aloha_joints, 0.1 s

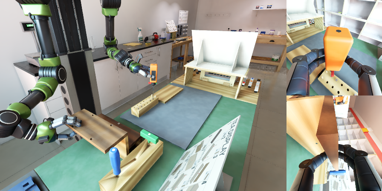R joints 53 -3 90 48 -102 -105, 420 -319 143, 56 83 1, 0 0 100, 8, tips 0 -13 144, 12 12 146, -12 12 146. L joints -29 -33 129 -36 -30 144, 445 183 222, 78 48 -41, 53 -85 1, 35, tips 0 27 145, 12 -25 145, -12 -25 145. Torso joints 727. Base. Camera 932 -538 534, -55 70 -46, 79 61 -1
[-0.506, -0.568, 2.252, -0.625, -0.527, 2.513, 0.28, 0.000, 0.027, 0.145, 0.012, -0.025, 0.145, -0.012, -0.025, 0.145, 0.925, -0.058, 1.564, 0.840, -1.778, -1.835, 0.06, 0.000, -0.013, 0.144, 0.012, 0.012, 0.146, -0.012, 0.012, 0.146, 0.727, 0.000, 0.000, 0.000]

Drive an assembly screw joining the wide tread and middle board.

[-0.508, -0.570, 2.233, -0.658, -0.506, 2.552, 0.16, 0.000, -0.015, 0.123, 0.012, 0.009, 0.129, -0.012, 0.010, 0.129, 0.927, -0.058, 1.564, 0.838, -1.779, -1.836, 0.00, 0.000, 0.023, 0.119, 0.012, -0.022, 0.124, -0.012, -0.022, 0.124, 0.727, 0.000, 0.000, 0.000]
